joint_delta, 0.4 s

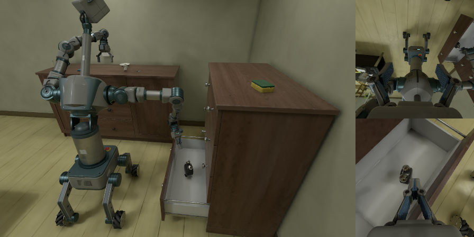R joints 24 93 -52 105 -113 71 -9, 183 -605 369, -56 -31 -77, -56 82 8, 0. L joints 170 1 -124 49 -23 115 -137, 566 31 941, -31 0 -95, 0 -100 0, 96. Torso joints 9. Base. Camera -881 -632 1240, 87 4 -50, 4 -100 -1

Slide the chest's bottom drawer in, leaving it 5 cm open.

R487427498680335677586501 B500500500
